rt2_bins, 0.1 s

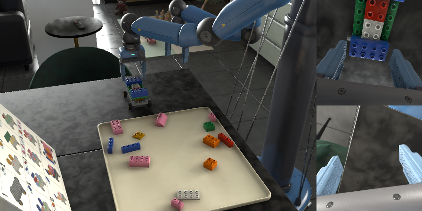R 283 -328 839, 1 -1 -100, -50 87 -1, 94. L 512 -183 846, 0 -1 -100, 100 2 0, 72. Base. Camera 747 1131 1542, -21 -82 -53, -97 26 -1

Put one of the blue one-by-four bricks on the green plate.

0 128 128 128 128 128 128 0 131 140 132 128 128 138 168 128 128 128
